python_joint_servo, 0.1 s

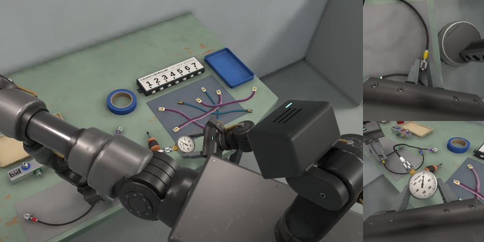R joints 73 -19 -118 58 -9 17 -115, 438 318 98, -17 82 -55, 94 29 15, 62. L joints -15 98 -61 121 1 -6 -138, 203 480 23, 23 -30 -93, -80 -60 0, 19. Torso joints 798. Camera -242 99 1124, 58 21 -78, 41 -91 6
right.servo_j([1.269, -0.325, -2.052, 1.004, -0.158, 0.291, -2.011])
right.gripper.move(0.062)
left.servo_j([-0.264, 1.713, -1.069, 2.110, 0.026, -0.108, -2.404])
left.gripper.move(0.019)
torso.move(0.798)

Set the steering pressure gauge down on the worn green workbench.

right.servo_j([1.269, -0.323, -2.051, 1.006, -0.156, 0.292, -2.011])
right.gripper.move(0.052)
left.servo_j([-0.266, 1.781, -1.073, 2.076, 0.019, 0.010, -2.463])
left.gripper.move(0.000)
